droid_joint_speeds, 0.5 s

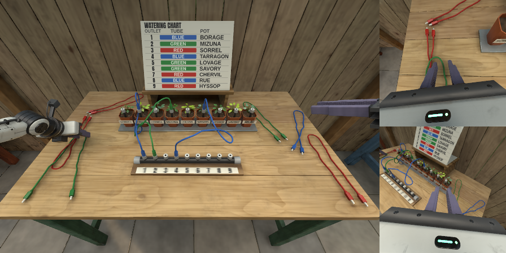R joints 41 98 -45 110 123 -32 -36, 514 -379 286, 70 45 -56, 54 -84 0, 24. L joints 78 59 -106 70 73 -32 33, 628 490 36, 55 8 -83, 14 -99 -1, 35. Torso joints 405. Base. Head 0 45. Camera 151 0 576, 70 0 -71, 0 -100 0

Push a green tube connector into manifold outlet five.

[0.00, -0.01, 0.01, 0.00, -0.01, 0.00, 0.01, 0.81, -0.09, -0.03, 0.00, -0.05, -0.04, 0.09, 0.04, 0.85, 0.000, 0.000, 0.000, 0.000, 0.00, 0.00]
